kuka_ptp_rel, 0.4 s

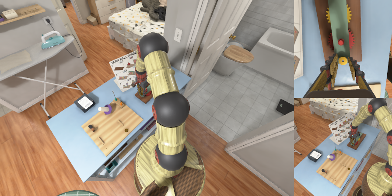R joints 29 25 36 86 0 33 59, 533 -277 83, 0 1 -100, -100 -3 0, 32. Torso joints 347. Base. Camera 30 139 967, 41 -38 -83, -68 -73 0

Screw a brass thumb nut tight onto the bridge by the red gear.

PTP_REL {A1 0.08, A2 -0.09, A3 0.03, A4 0.01, A5 0.37, A6 0.12, A7 -47.78}
